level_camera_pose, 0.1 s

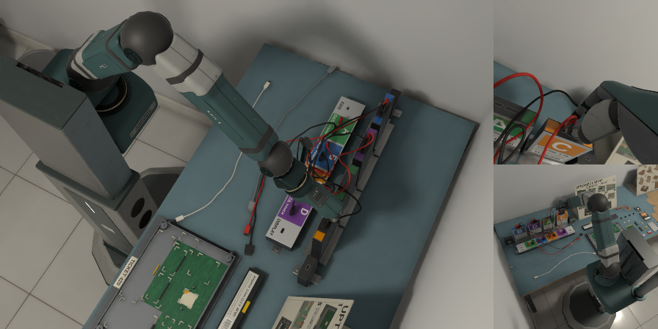R 104 1251 489, 14 99 8, 74 -5 -67, 0, tips 13 38 124, 17 55 126, 7 45 62. Base. Camera 1431, -7 89 45, 100 7 0
R526813372514599508574495433000t500500500i500500500m500500500 B500500500

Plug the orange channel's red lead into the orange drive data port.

R526813372514599507574494433000t504513496i502486495
